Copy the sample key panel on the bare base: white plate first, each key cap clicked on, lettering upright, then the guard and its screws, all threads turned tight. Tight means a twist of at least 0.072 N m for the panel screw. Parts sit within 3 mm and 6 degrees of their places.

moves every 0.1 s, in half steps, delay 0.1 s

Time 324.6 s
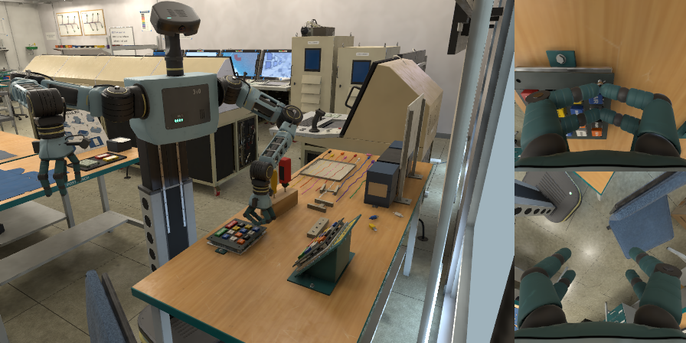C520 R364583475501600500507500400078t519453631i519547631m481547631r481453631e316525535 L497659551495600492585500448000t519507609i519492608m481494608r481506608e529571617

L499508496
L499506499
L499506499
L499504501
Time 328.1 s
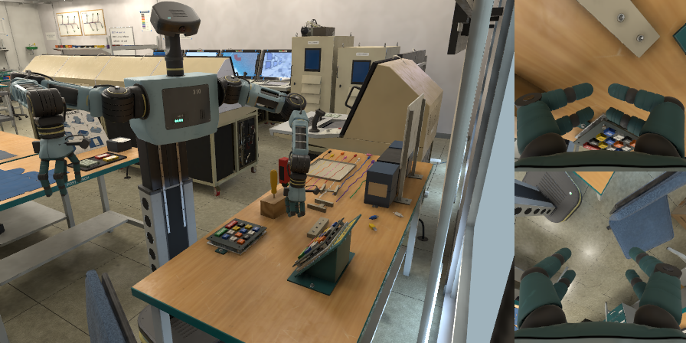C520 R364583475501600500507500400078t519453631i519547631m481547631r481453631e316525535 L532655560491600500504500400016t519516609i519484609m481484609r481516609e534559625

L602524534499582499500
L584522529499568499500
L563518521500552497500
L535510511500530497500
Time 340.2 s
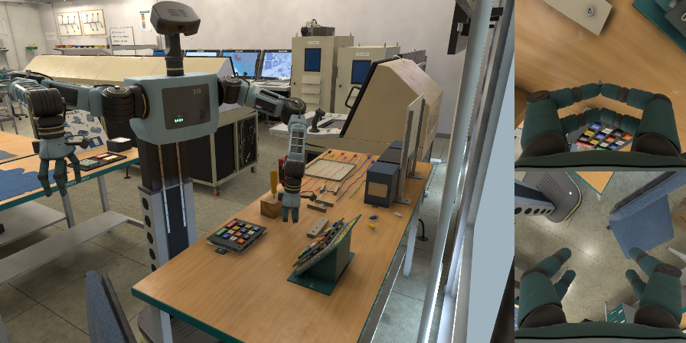C520 R364583475501600500507500400078t519453631i519547631m481547631r481453631e316525535 L521653544492600500503500400000t519507609i519492609m481494608r481506608e532562613

L369500435499420501500
L368508437500420500500e463532425
L371514437499422501500
L375520439499424501500
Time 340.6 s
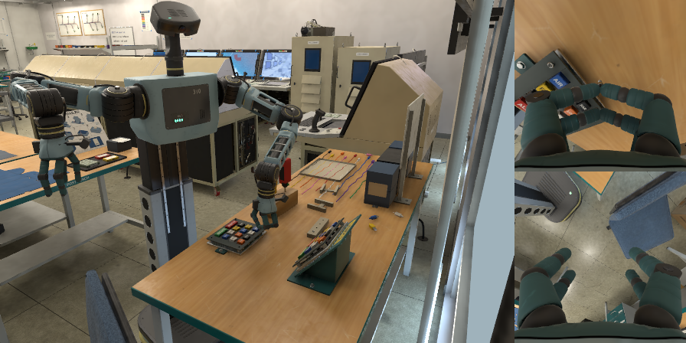C520 R364583475501600500507500400078t519453631i519547631m481547631r481453631e316525535 L497654532493600496551500414000t519507609i519492609m481494608r481506608e528567601

L382522443499428501500
L404518455499442501500
L430514469497458500500
L462506483497476500500
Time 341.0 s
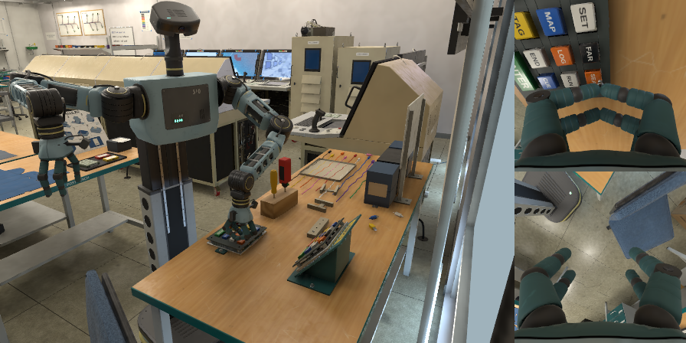C520 R364583475501600500507500400078t519453631i519547631m481547631r481453631e316525535 L477658521495600493581500441000t519507609i519492609m481494608r481506608e517575588

hold
hold
L500500503
hold
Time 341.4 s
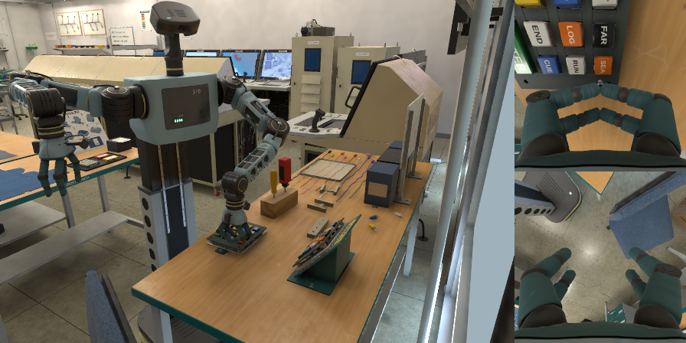C520 R364583475501600500507500400078t519453631i519547631m481547631r481453631e316525535 L474658520496600492585499448000t519507609i519492609m481494608r481506608e514577586

hold
hold
L509504492
L516508482
L513510482
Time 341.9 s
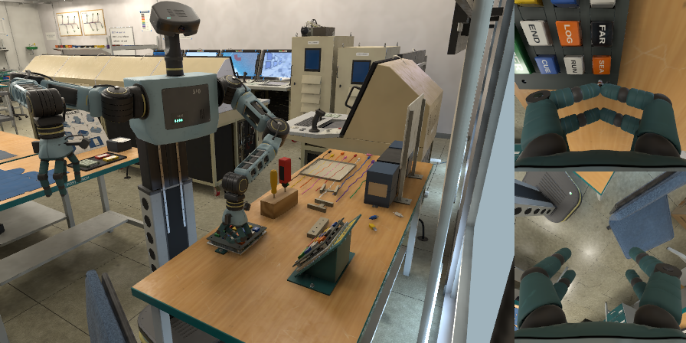C520 R364583475501600500507500400078t519453631i519547631m481547631r481453631e316525535 L475659519496600492585499447000t519507609i519492609m481494608r481506608e513577585

L509508489
L502506496
L499506499
L497506500
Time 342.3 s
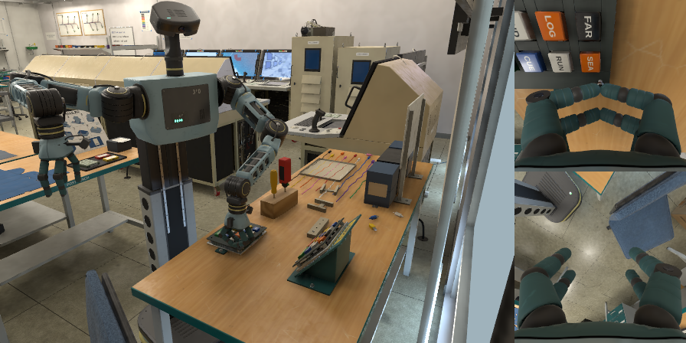C520 R364583475501600500507500400078t519453631i519547631m481547631r481453631e316525535 L476661516496600492585500447000t519507609i519492609m481494608r481506608e511577584

L499506499
L499506499
L499506499
L500506500
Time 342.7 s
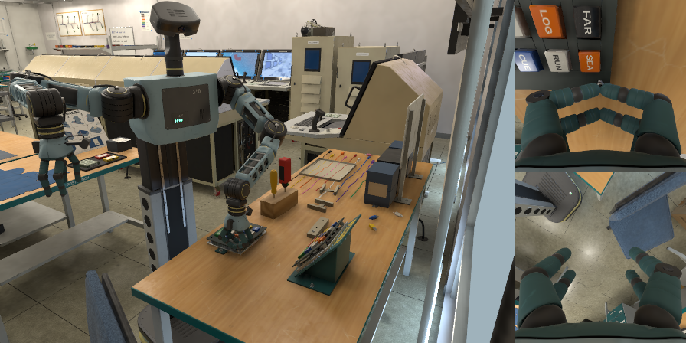C520 R364583475501600500507500400078t519453631i519547631m481547631r481453631e316525535 L476662516496600492585499447000t519507609i519492609m481494608r481506608e511578583

L501506501
hold
hold
hold
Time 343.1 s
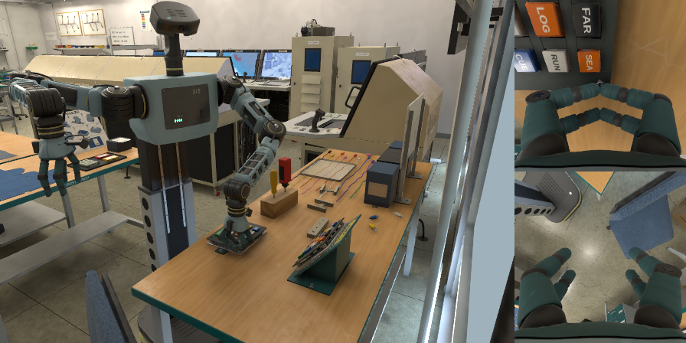C520 R364583475501600500507500400078t519453631i519547631m481547631r481453631e316525535 L476663516496600492585499447000t519507608i519492609m481494608r481506608e510578583

L501500501
L501498501
hold
L500498503
L500500503
L500502503
hold
L500504503
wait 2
Lt500497499i500505497m500503498r500497498
Lt500499499i500502499m500501499r500499499
L500502503500500500500t500501500i500499500m500499500r500501500
Lt500503500i500496500m500497500r500503500
Lt500506500i500494500m500495500r500505500
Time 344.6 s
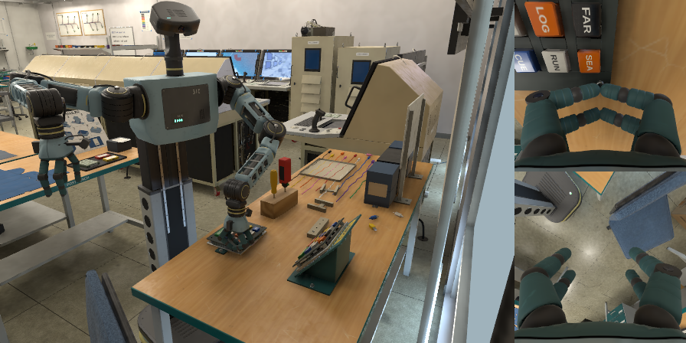C520 R364583475501600500507500400078t519453631i519547631m481547631r481453631e316525535 L476663516496600492585499447000t519508608i519492608m481493608r481507608e510578583

Lt500507500i500491500m500492500r500508500
Lt500505501i500495501m500493501r500507501
Lt500503501
hold
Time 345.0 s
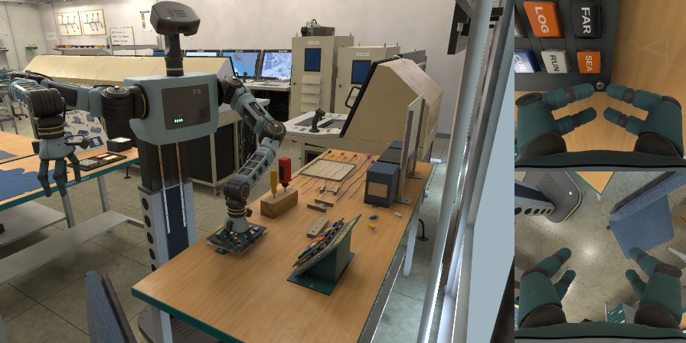C520 R364583475501600500507500400078t519453631i519547631m481547631r481453631e316525535 L476663516496600492585499447014t519515608i519484608m481486608r481514608e510578583

L501498501
L501494501
L501484501
L501472504
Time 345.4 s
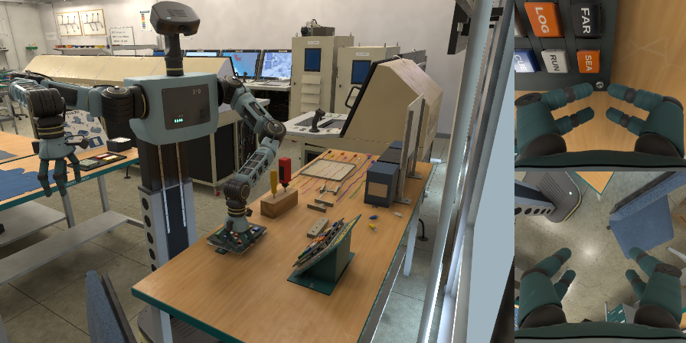C520 R364583475501600500507500400078t519453631i519547631m481547631r481453631e316525535 L476663516496600492585499447015t519516609i519484609m481484609r481516609e510578583

L508460512499496501500
L519456523499492501500
L546462547496482504500
L574472568493472504500
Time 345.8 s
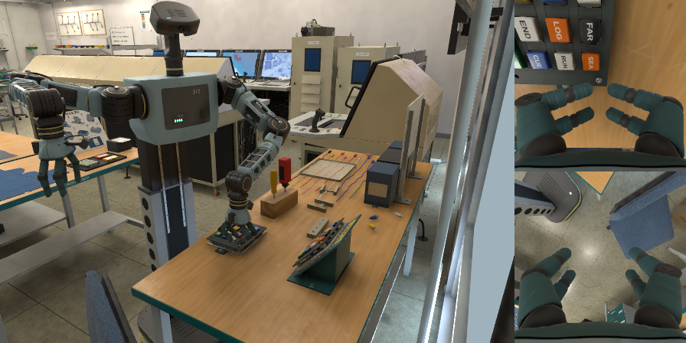C520 R364583475501600500507500400078t519453631i519547631m481547631r481453631e316525535 L478656518496600491587499450015t519516609i519484609m481484609r481516609e514576585

L596478583490464507500e571476612
L607482589488460505500e563472621
L616486587488458505500e550470625
L620494580487456504500e535472620
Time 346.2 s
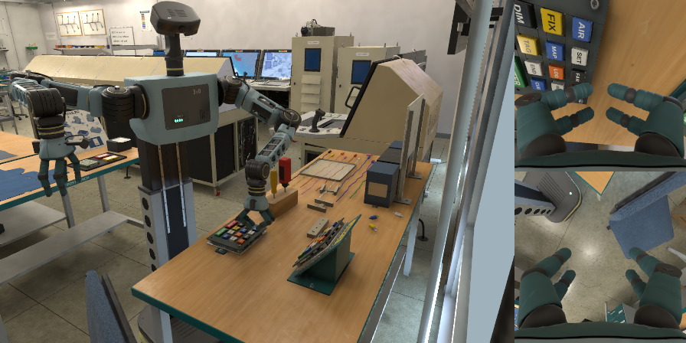C520 R364583475501600500507500400078t519453631i519547631m481547631r481453631e316525535 L495652532496598483596499471015t519516609i519484609m481484609r481516609e526572604

L626502569489456502500e521472608
L631510559487458501500e511476591
L634518542487460501500e505482564
L638524525487460498500
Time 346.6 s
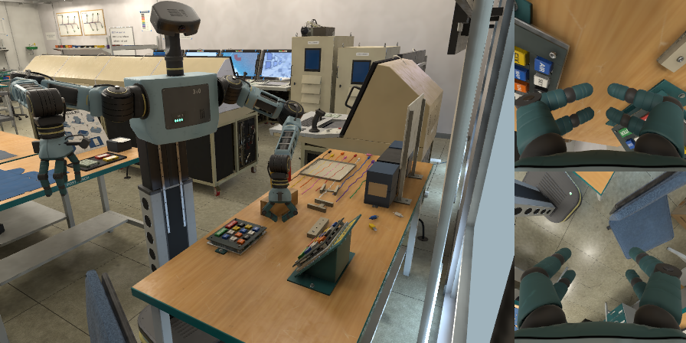C520 R364583475501600500507500400078t519453631i519547631m481547631r481453631e316525535 L521653544500597474600500500015t519516609i519484609m481484609r481516609e531566627

L634526504487464498500
L625526491490468498500
L600522487492474497500
L570516487494482497500
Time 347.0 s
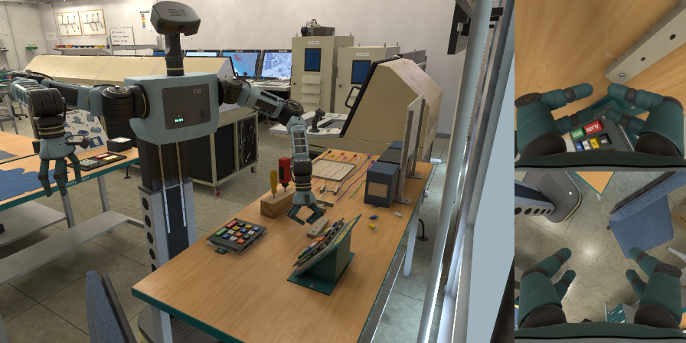C520 R364583475501600500507500400078t519453631i519547631m481547631r481453631e316525535 L542657544506595469598500519015t519516609i519484609m481484609r481516609e531566628

L539508492
L516502496499496499500
L503500500499498499500
hold
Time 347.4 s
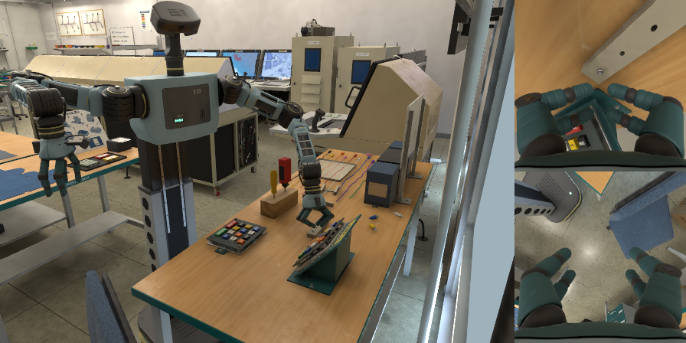C520 R364583475501600500507500400078t519453631i519547631m481547631r481453631e316525535 L549659542508594468597500525015t519516609i519484609m481484609r481516609e530568625

L499500501
L499502501
L500512500
L500524500
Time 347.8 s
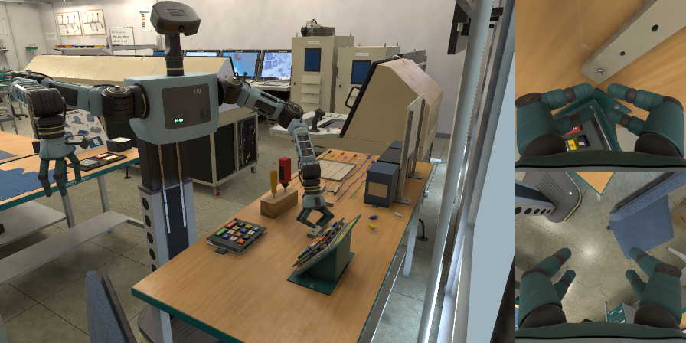C520 R364583475501600500507500400078t519453631i519547631m481547631r481453631e316525535 L549659542509594467597500526015t519516609i519484609m481484609r481516609e530568625

L500528500
L500526503
L500520503499500499500
L499516501t500495500i500505500m500505500r500495500
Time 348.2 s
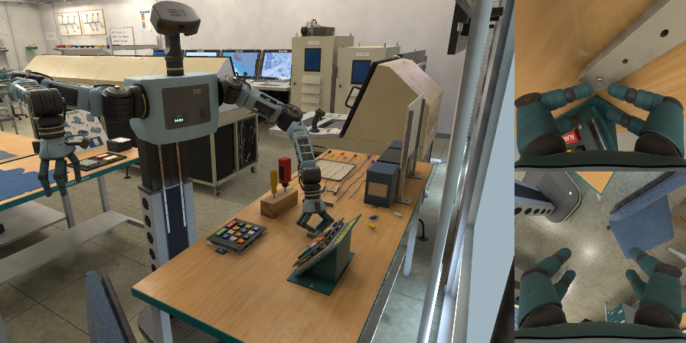C520 R364583475501600500507500400078t519453631i519547631m481547631r481453631e316525535 L550664542509594467597500526015t519516609i519484609m481484609r481516609e529570623

hold
L500506503t500495500i500505500m500505500r500495500
Lt500496501i500504501m500505500r500495500
Lt500496501i500504501m500505500r500495500
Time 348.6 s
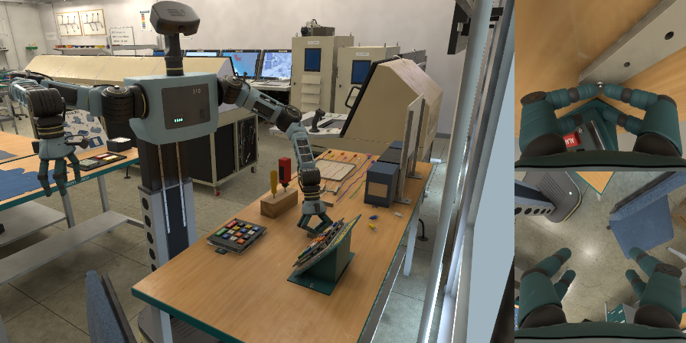C520 R364583475501600500507500400078t519453631i519547631m481547631r481453631e316525535 L550665542509594467597500525003t519509608i519490608m481490609r481510609e529571622

Lt500496501i500504501m500505500r500495500
Lt500501501i500500501m500500499r500500499
Lt500500499i500502498m500501498r500498498
Lt500499498i500503497m500502497r500497497
L500498503t500498499i500503498m500503498
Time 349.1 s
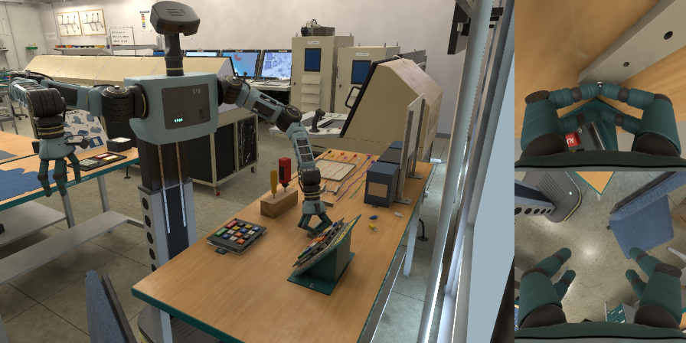C520 R364583475501600500507500400078t519453631i519547631m481547631r481453631e316525535 L550665542509594467597500525000t519508608i519492608m481493608r481507609e529571622

L500488503i500503499
L500478503
L497470503t500498499m500503499
L490462504500502500500m500502499r500498499
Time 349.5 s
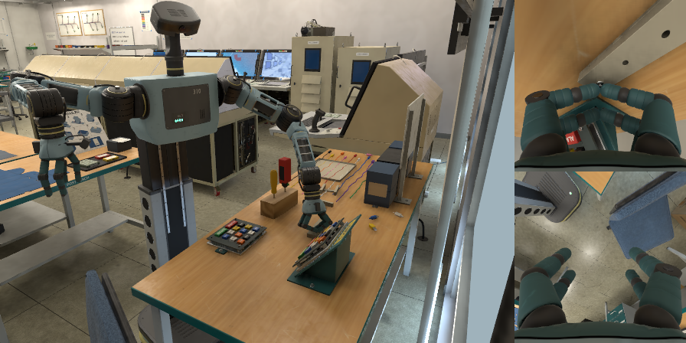C520 R364583475501600500507500400078t519453631i519547631m481547631r481453631e316525535 L550663542509594467597500525000t519507608i519492608m481493608r481506608e529571623

L479456506500504500500
L444458511500512500500i500502499m500503499r500497499
L409466516500520500500t500498499i500503498m500503498r500497498e506478533
L379470519500528500500m500504498r500496498
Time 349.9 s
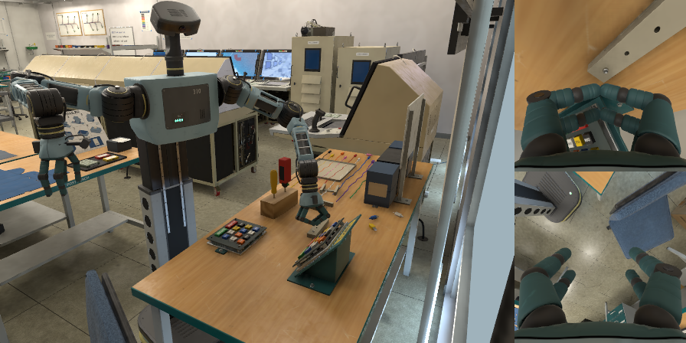C520 R364583475501600500507500400078t519453631i519547631m481547631r481453631e316525535 L545656543509594467597499523000t519507608i519493608m481494608r481506608e531567628

L363474517500532503500t500497499i500504498m500505497r500495497
L355476511500534503500t500497498i500505497
L353482506501536501500t500498499i500503499m500504498r500497498
L351488498501536501500t500500501i500501500m500501499r500499499
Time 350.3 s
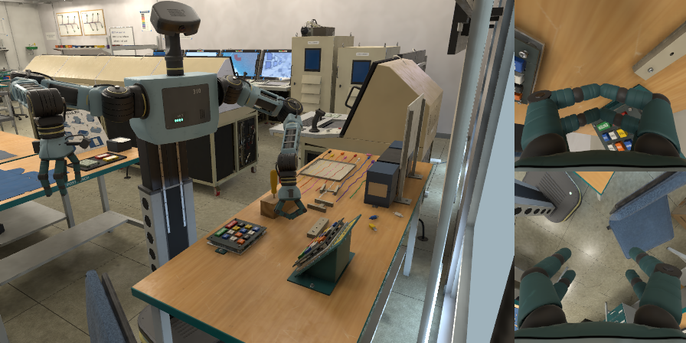C520 R364583475501600500507500400078t519453631i519547631m481547631r481453631e316525535 L522651546502594466600499505000t519506608i519494607m481494608r481506608e531565632

L350494491501536501500t500501500i500500499e494526462
L353502483500536503500t500500499i500500499m500501499r500499499e491534446
L355510479499536501500t500499499i500501499e484540433
L358518473500538500500
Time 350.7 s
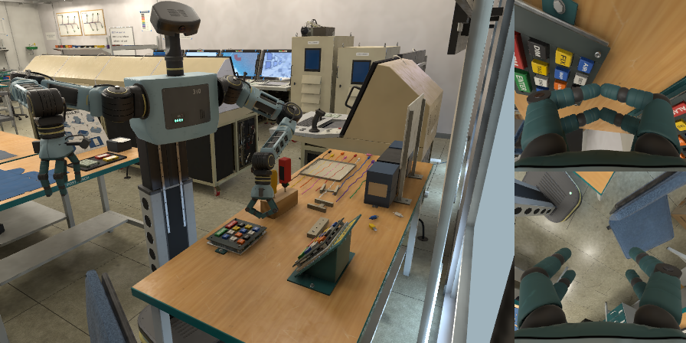C520 R364583475501600500507500400078t519453631i519547631m481547631r481453631e316525535 L495650544495594466598499482000t519507608i519493608m481493608r481506608e529570626

L360522469500536500500
L364526465501536501500
L371526464500532503500e450542413
L396520470499526501500
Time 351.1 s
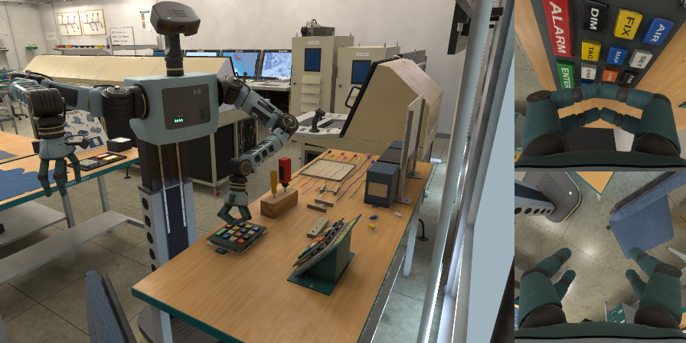C520 R364583475501600500507500400078t519453631i519547631m481547631r481453631e316525535 L470654538487594469592499460000t519506608i519493608m481493608r481507608e523579611

L426514479499520501500
L461506490
L485502498t500499500
hold
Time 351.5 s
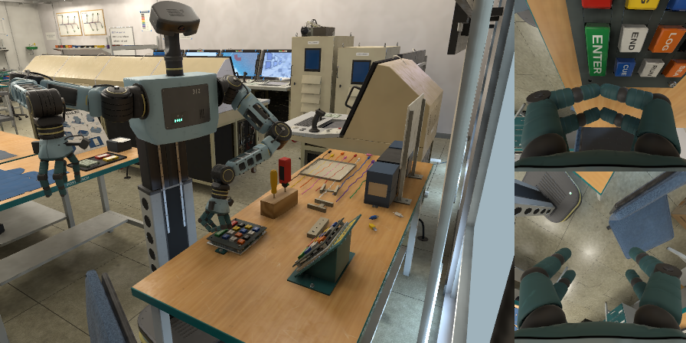C520 R364583475501600500507500400078t519453631i519547631m481547631r481453631e316525535 L454657533482594471585500448000t519506608i519493608m481493608r481507608e516584601

hold
hold
L524496505501512499500m500501499
L551492510503526497500t500502500i500499500m500498500r500501500
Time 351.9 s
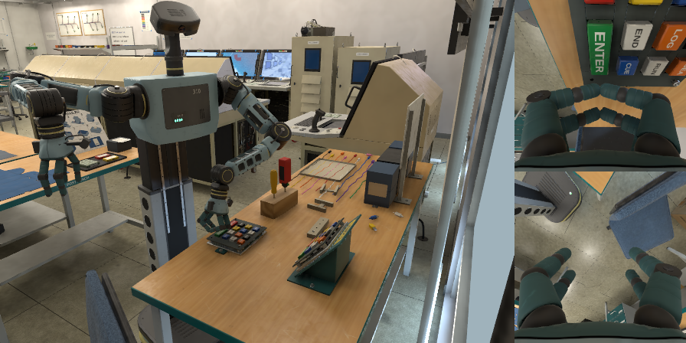C520 R364583475501600500507500400078t519453631i519547631m481547631r481453631e316525535 L454657533482594471585500448000t519506609i519493608m481493608r481507608e516584601

L590486518506544495500t500506500i500495500m500493500r500507500
L619484523507558493500t500509501i500492501m500491501r500510501
L638482525507568490500i500492501m500492501
L646484526507572490500t500504500
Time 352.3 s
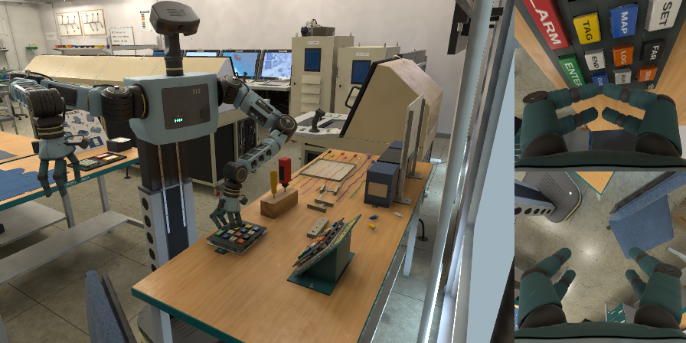C520 R364583475501600500507500400078t519453631i519547631m481547631r481453631e316525535 L467655536479595478571499429006t519512609i519489608m481488609r481512609e524576604

L648488527506572489500m500498500r500501500
L648494527506572489500i500499500
L648500527505572487500
L646506528505574487500e512470508
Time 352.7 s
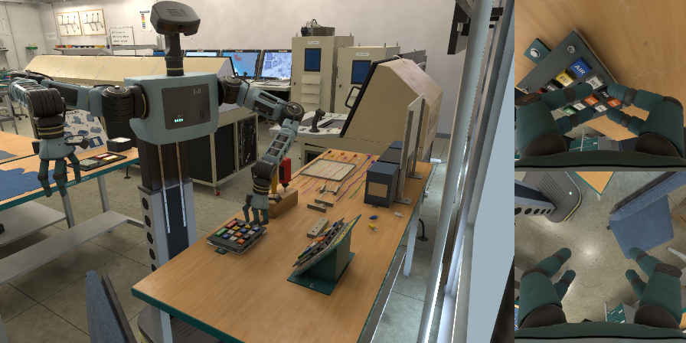C520 R364583475501600500507500400078t519453631i519547631m481547631r481453631e316525535 L494653541479597492533499405016t519516609i519484609m481484609r481516609e531565609

L645514530502574487500e508478503
L645518530499572487500
L642522527498570486500
L632524528496568487500
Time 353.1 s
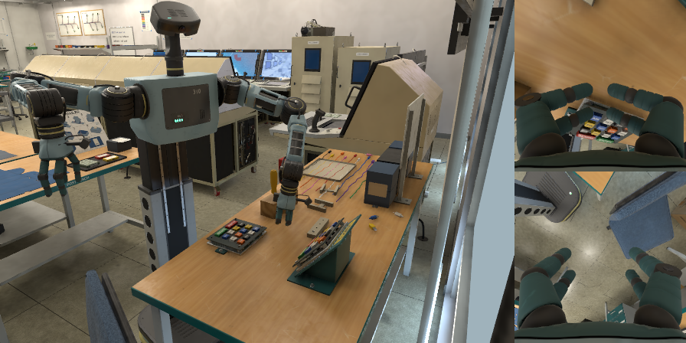C520 R364583475501600500507500400078t519453631i519547631m481547631r481453631e316525535 L521656546484599501487499401016t519516609i519484609m481484609r481516609e532561610

L607520524498556489500
L579516517498540491500
L544508509497522494500
L517504503499510496500
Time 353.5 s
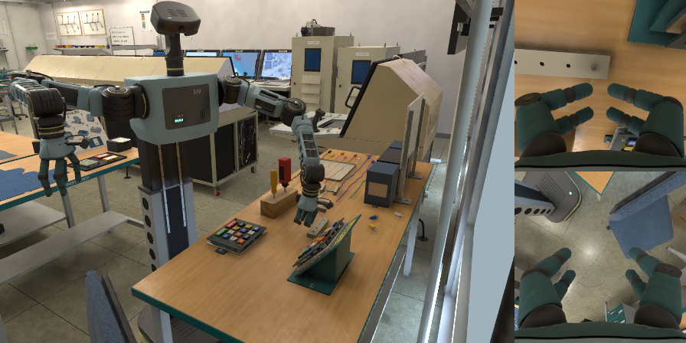C520 R364583475501600500507500400078t519453631i519547631m481547631r481453631e316525535 L541659550491600504453500412016t519516609i519484609m481484609r481516609e532562609

L503500503
hold
hold
L497514503
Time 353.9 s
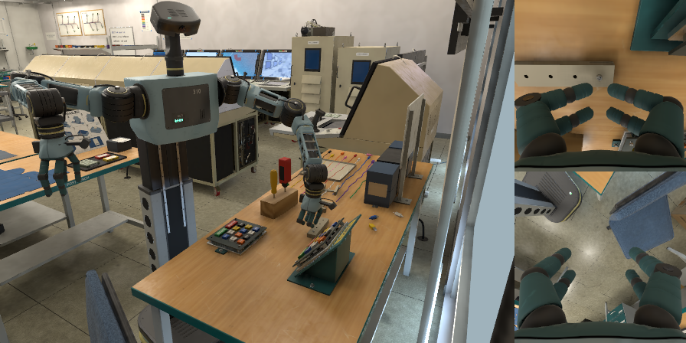C520 R364583475501600500507500400078t519453631i519547631m481547631r481453631e316525535 L544660550493600504449500414016t519516609i519484609m481484609r481516609e532562609

L497526503
L497530503
L497524503
L500520503
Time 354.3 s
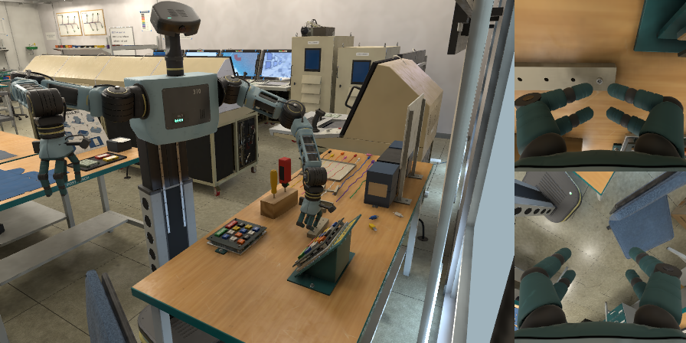C520 R364583475501600500507500400078t519453631i519547631m481547631r481453631e316525535 L543664550493600505449500414016t519516609i519484609m481484609r481516609e531564608

L500516503t500495500i500505500m500505500r500495500
L500510503
L499504501t500495500i500505500m500505500r500495500
Lt500496501i500504501m500505500r500495500
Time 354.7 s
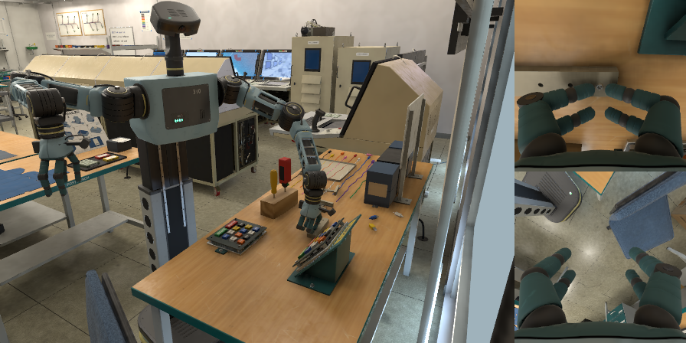C520 R364583475501600500507500400078t519453631i519547631m481547631r481453631e316525535 L543666550493600504450500414008t519512609i519487609m481487609r481513609e530566607

Lt500496501i500504501m500505500r500495500
Li500500501m500505500r500495500
Lt500501501m500505500r500495500
Lt500499499i500502498m500501498r500499498
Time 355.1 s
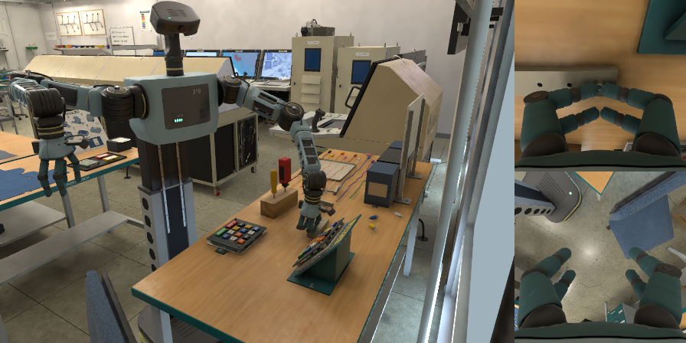C520 R364583475501600500507500400078t519453631i519547631m481547631r481453631e316525535 L543666550493600504450500414001t519508609i519490609m481492609r481507609e530566607

L500502503t500498498i500505497m500502496r500498496
L500494503m500502497
L500486503i500504499m500503498r500497498
L500476503
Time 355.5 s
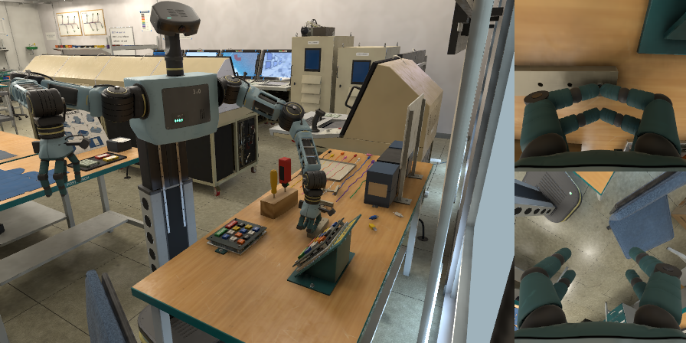C520 R364583475501600500507500400078t519453631i519547631m481547631r481453631e316525535 L543666550493600504450500414000t519507608i519492608m481493608r481506607e530566607

L497468503500498500500
L486460499500492500500t500497499i500504498m500504498r500496498
L469456496499484501500t500496498i500505497m500504497r500495497
L431460487500466503500m500505497
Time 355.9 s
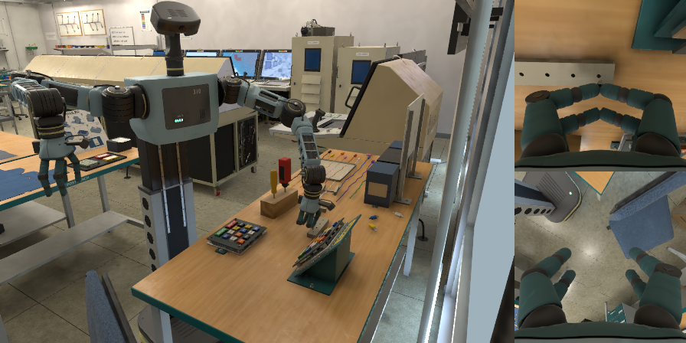C520 R364583475501600500507500400078t519453631i519547631m481547631r481453631e316525535 L542660550494600504452500412000t519507608i519492609m481494608r481506608e532563610

L395468480501448501500i500506496
L366476476501434501500
L354480474500428500500
L348486474499426501500e493508471
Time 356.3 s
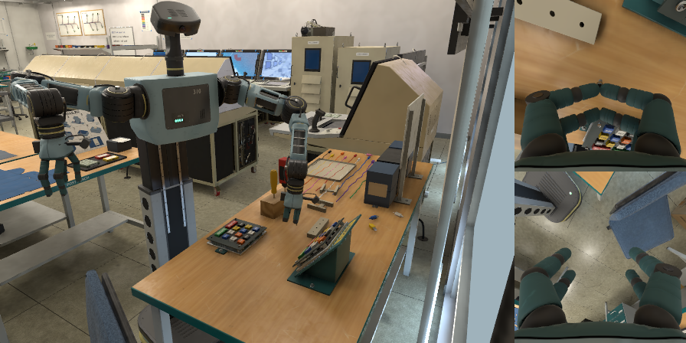C520 R364583475501600500507500400078t519453631i519547631m481547631r481453631e316525535 L523654546493600501483500401000t519507608i519492609m481494608r481506608e533560611

L347490473500424503500
L347496473500424503500
L347502473500424503500
L347510473499424501500
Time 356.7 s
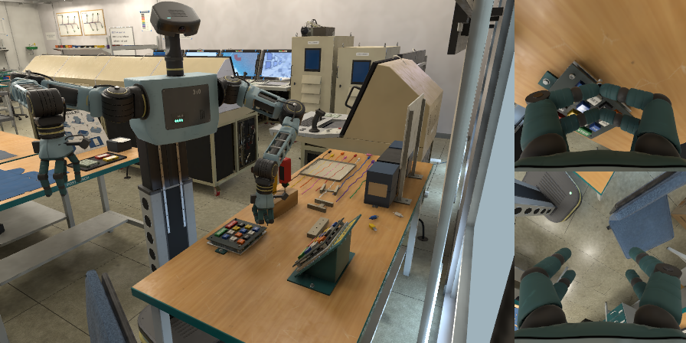C520 R364583475501600500507500400078t519453631i519547631m481547631r481453631e316525535 L495653541493600498530500404000t519507608i519492609m481494608r481506608e531563605

L347514473499424501500
L350518473499426501500
L359520475499428501500
L386520480499442501500
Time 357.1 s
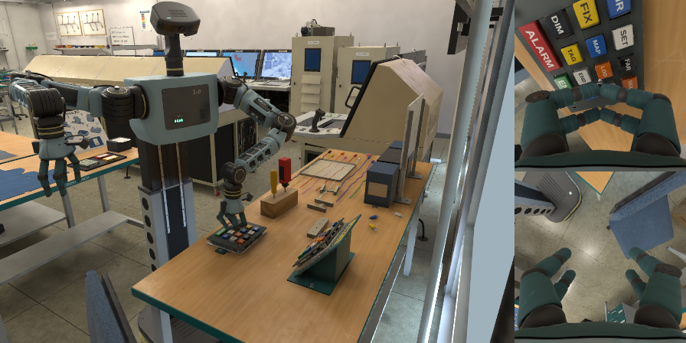C520 R364583475501600500507500400078t519453631i519547631m481547631r481453631e316525535 L468656535494600494570500428000t519507608i519492609m481494608r481506608e521573593

L417514487499458501500
L454508494499476501500
L480502499
Lt500498499i500505497m500503498r500497498
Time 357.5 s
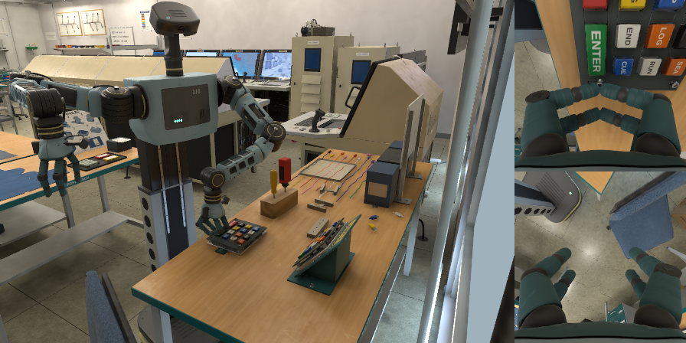C520 R364583475501600500507500400078t519453631i519547631m481547631r481453631e316525535 L454658532496600493585500448000t519507608i519492609m481494608r481506608e510581586

Lt500499500i500503498m500501499r500499499
hold
L497500503r500498499
L487504504t500498499m500502499e492498491
